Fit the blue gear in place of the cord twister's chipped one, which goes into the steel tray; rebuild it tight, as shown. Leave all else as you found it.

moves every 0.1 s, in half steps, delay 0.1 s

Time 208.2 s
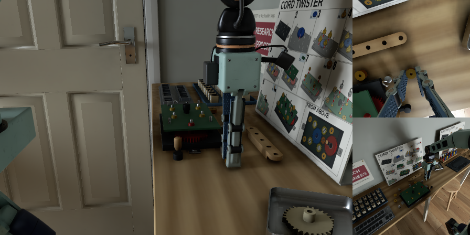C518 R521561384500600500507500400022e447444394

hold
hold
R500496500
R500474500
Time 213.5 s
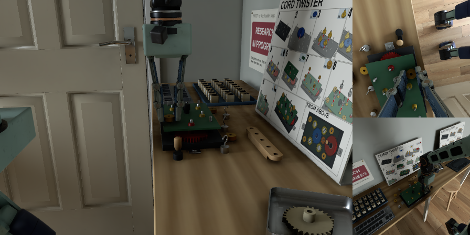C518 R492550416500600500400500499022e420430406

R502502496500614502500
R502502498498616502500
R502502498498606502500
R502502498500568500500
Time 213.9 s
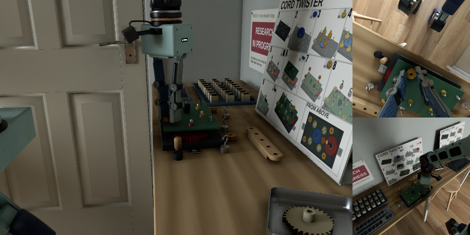C518 R492550416500600500434500575022e420430408

hold
R502502498500504500500
hold
R500500500
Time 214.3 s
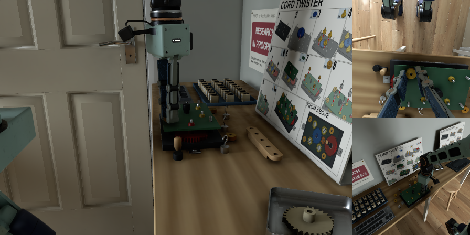C518 R492550416500600500460500592022e420430409

hold
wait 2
R500500500500500500512
hold
hold
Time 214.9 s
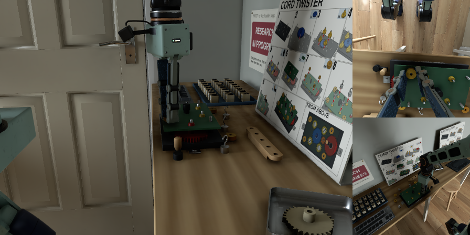C518 R492550416500600500460500592027e420430409

hold
R500500500500496500500
R500500500500460500500
R500502498500416500500
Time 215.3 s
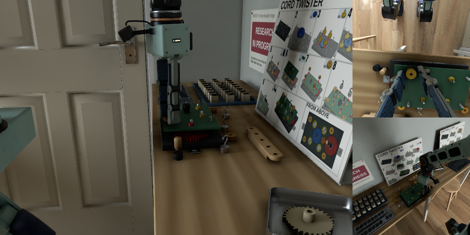C518 R492550416500600500455500589034e420430409

R500502498500396500500
R500500498500390500500
R500498500500388498500
R500500500500388498500
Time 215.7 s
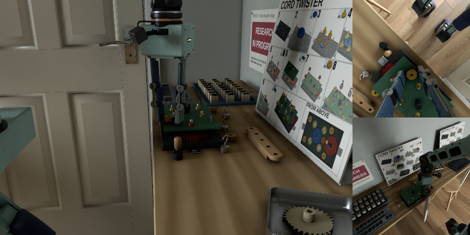C518 R492550416500600500405500532034e421430407

R500500500500390500500
R502500500500388500500
R500500500500388500500
R500500500500388500500
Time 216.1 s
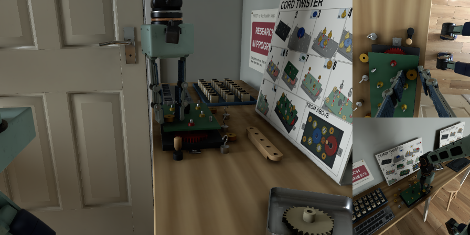C518 R492550416500600500413500450034e421430405

R500500500500388500500
R500500500500390500500
R500500500502390500500
R500500500502388500500
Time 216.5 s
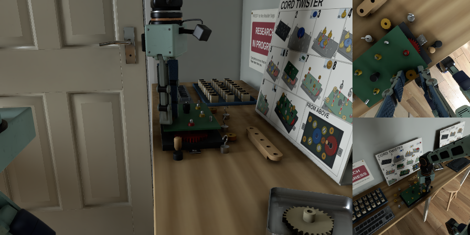C518 R492550416500600500480500402034e421430403

R500500500500388498500
R500500500500388498500
R500500500500390500500
R500500500500390500500
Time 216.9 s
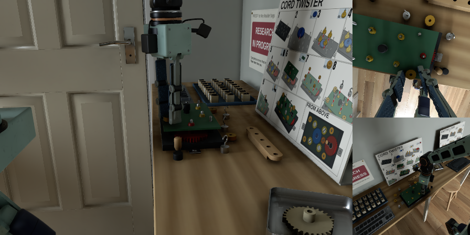C518 R492550416500600500560500420034e421430401

R500500500500388500500
R500500500500388500500
R500500500500388500500
R500498500502388498500
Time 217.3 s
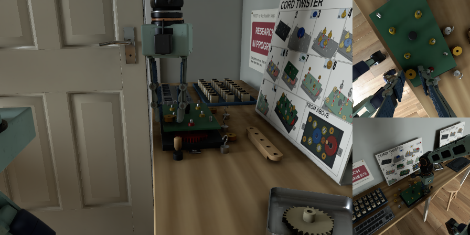C518 R492550416500600500600500493034e422430398

R500498500502390498500
R500500500500390500500
R500500500500390500500
R500500500500392498480
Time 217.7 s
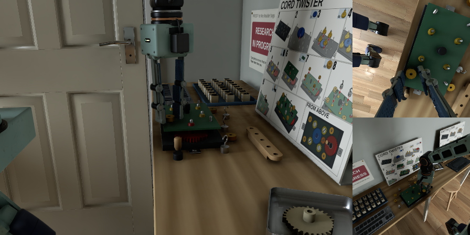C518 R492550416500600500572500569034e422430396

R498500500500426498500
R500500500500470500500
R500500500
hold
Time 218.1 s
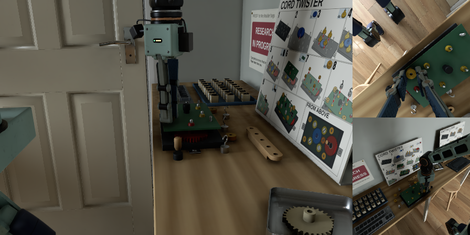C518 R492550416500600500535500593022e423430394

hold
R500500498500504500500
R500500498500538500500
R500500500500582500500
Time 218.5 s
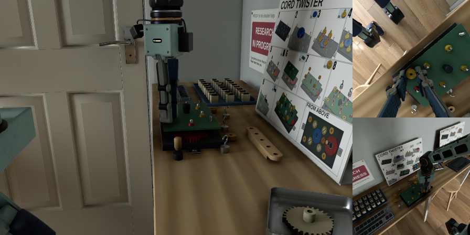C518 R492550416500600500540500592022e423430394

R500500500500606502500
R500500500500612502500
R500500500500612500500
R500500500498612500500
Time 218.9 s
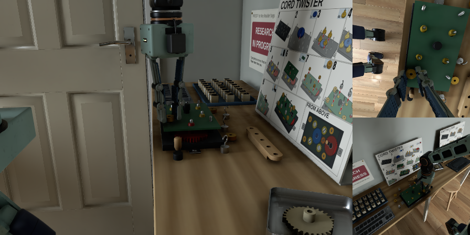C518 R492550416500600500593500536022e422430397

R502500500500612502500
R502500500500612502500
R502500500500612502500
R502500500500610502500
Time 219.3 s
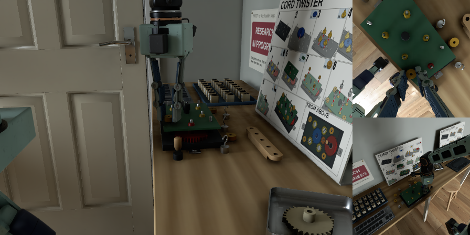C518 R492550416500600500589500454022e422430399

R502500500500610500500
R502500500500614500500
R502500500500612502500
R502500500500612502500
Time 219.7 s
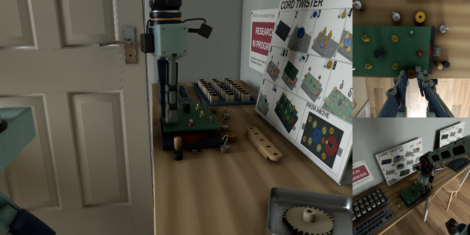C518 R492550416500600500524500403022e421430401

R502500498500610500500
R502500498500610500500
R504500498500610500500
R502500498498612500500
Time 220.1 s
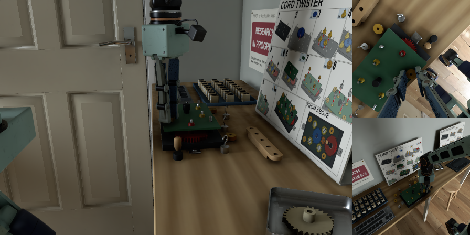C518 R492550416500600500444500417022e421430403

R502500498498614502500
R502500498500612502500
R502500498500608500500
R502500498498610500500
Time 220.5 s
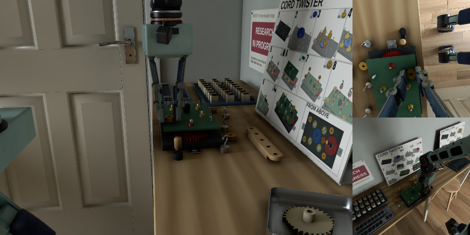C518 R492550416500600501401500487022e421430405

R502500498498612502500
R502500498498610502500
R502500498500610500500
R502500498500610500500
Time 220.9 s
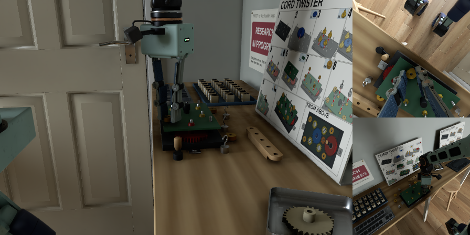C518 R492550416500600500425500566022e420430408

R502500498500574500500
hold
R502500498500506500500
hold
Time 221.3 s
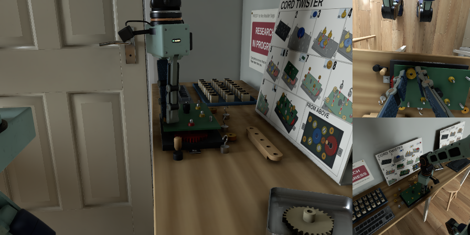C518 R492550416500600500460500592022e420430409

hold
R502500498500498500511
hold
hold
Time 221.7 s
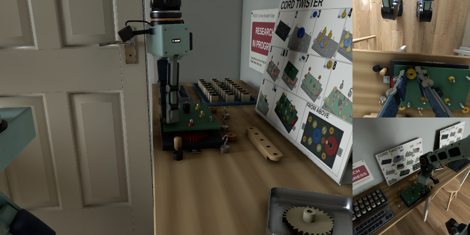C518 R492550416500600500460500592024e420430409

hold
R498500500500496500500
R500500500500462500500
R500500500500418500500
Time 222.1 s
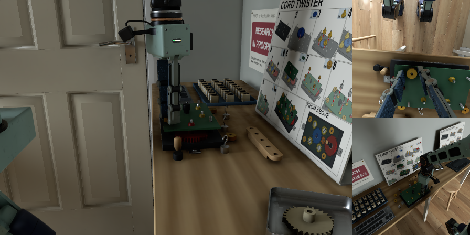C518 R492550416500600500456500590033e420430409

R500500500500394500500
R500500500500388500500
R500500500500390498500
R500500500500390498500
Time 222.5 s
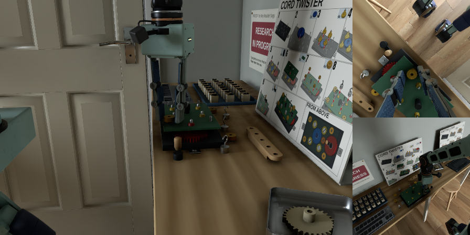C518 R492550416500600500405500531033e421430407

R500500500500388500500
R500500500500390500500
R500500500500390500500
R500500500500388500500
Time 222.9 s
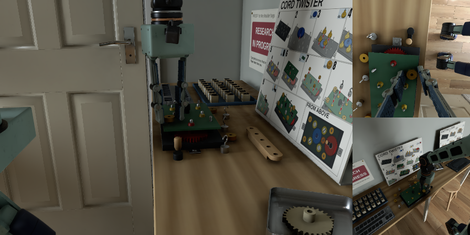C518 R492550416500600500413500450033e421430405

R500500500500390500500
R500500500500388500500
R500500500502388500500
R500500500502390500500
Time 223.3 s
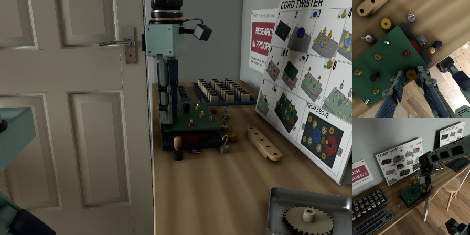C518 R492550416500600500480500402033e421430403

R500500500500388498500
R498500500500388498500
R500500500500388500500
R500500500500388500500
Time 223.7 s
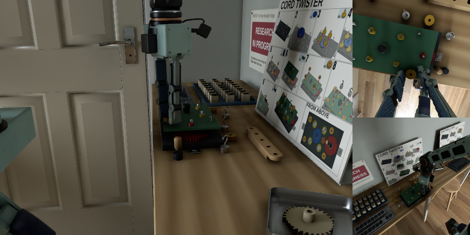C518 R492550416500600500560500420033e421430401

R500500500500390500500
R500500500500390500500
R500500500500388500500
R500500500502390498500
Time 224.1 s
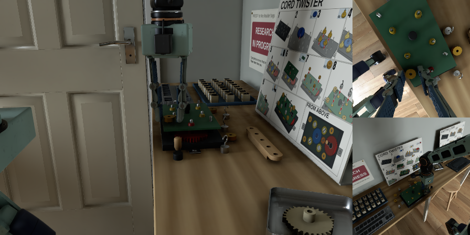C518 R492550416500600500600500492033e422430398

R500500500502388498500
R500500500500390500500
R500500500500388500500
R500500500500392500480
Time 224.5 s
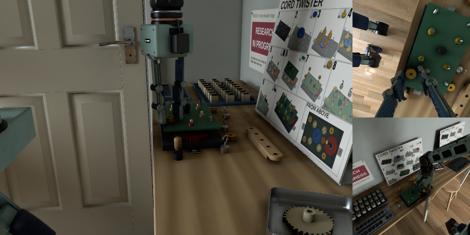C518 R492550416500600500572500569033e423430396

R498500500500426498500
R500500500500472500500
R500500500500494500500
hold
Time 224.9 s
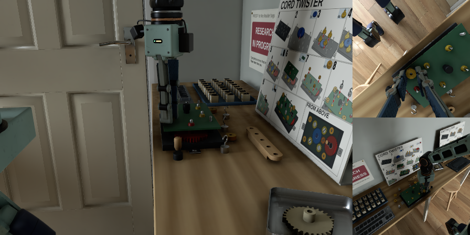C518 R493550416500600500536500593022e423431394

hold
R500500500500504500500
R500500500500540500500
R500500500500584500500
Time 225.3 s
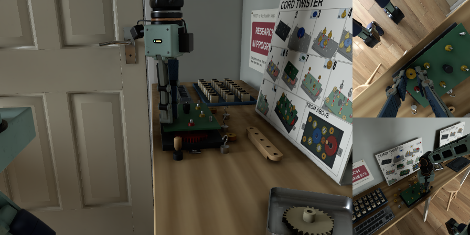C518 R492550416500600500540500592022e423431394

R500500500500606500500
R500500500500608502500
R500500500500610502500
R500500500500612502500
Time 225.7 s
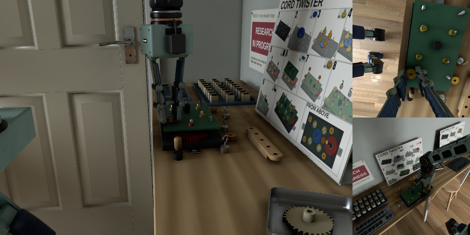C518 R492550416500600500593500536022e422430397

R500500500500612502500
R502500500500610502500
R502500500498612502500
R502500500498612502500
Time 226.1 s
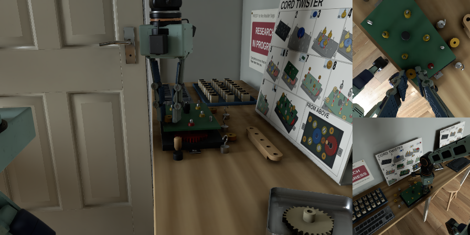C518 R492550416500600500589500455022e421430399

R502500500500612500500
R502500500500612500500
R504500500500614500500
R504500500500612500500
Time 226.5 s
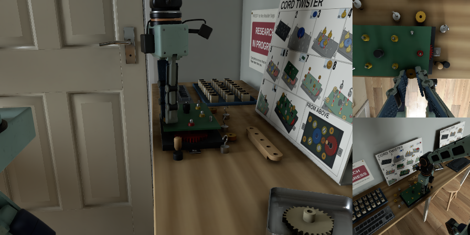C518 R492550416500600500524500403022e421430401

R504500498500610500500
R504500498500612500500
R504500498500614500500
R504500498500610500500
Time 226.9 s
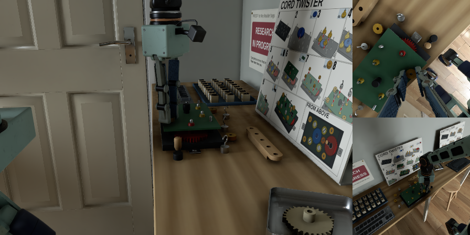C518 R492550416500600500444500417022e421430403

R504500498500612500500
R504500498498610502500
R504500498498612502500
R502500496500612500500
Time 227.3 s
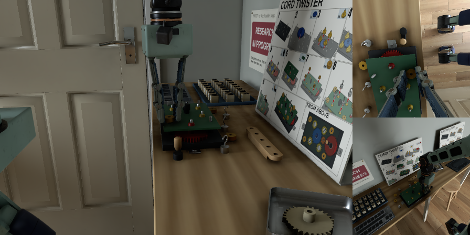C518 R492550416500600500401500487022e421430406

R502500496500612500500
R502500496498610500500
R502500498498612502500
R502500498500608502500
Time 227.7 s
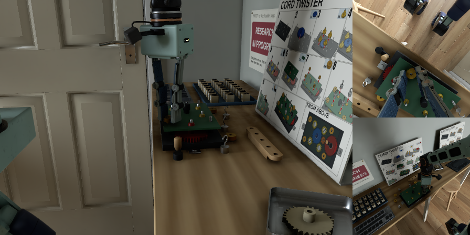C518 R492550416500600500425500566022e420430408

R502500498500572500500
R502500498500528500500
hold
hold
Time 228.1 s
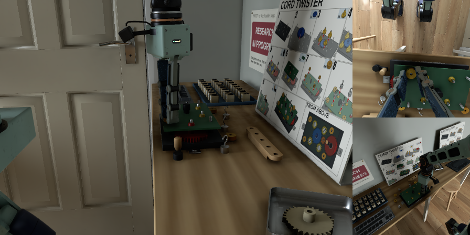C518 R492550416500600500460500592022e420430409

R500500498500500500512
hold
hold
R500500500
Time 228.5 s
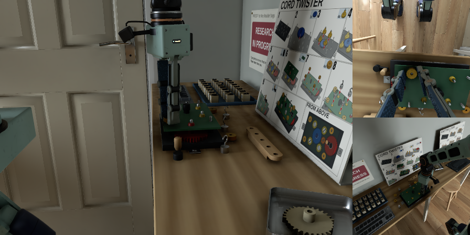C518 R492550416500600500460500592034e420430409

R500500500500482500500
R500500500500438500500
R500500500500402500500
R500500500500390500500
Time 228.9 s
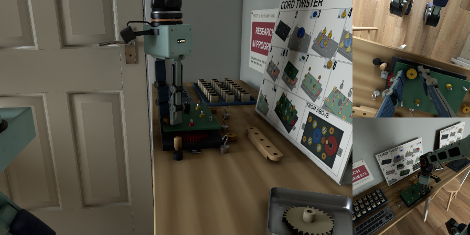C518 R492550416500600500434500575034e420430409

R500500500500388498500
R500500500500388498500
R500500500500390500500
R500500500500390500500
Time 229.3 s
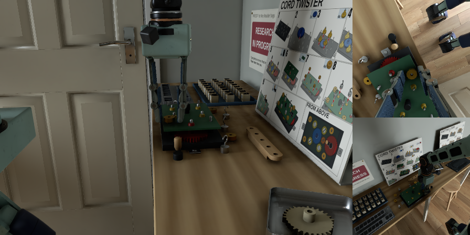C518 R492550416500600500401500490034e421430406

R500500500500390500500
R500500500500390500500
R500500500500390500500
R500500500502390500500
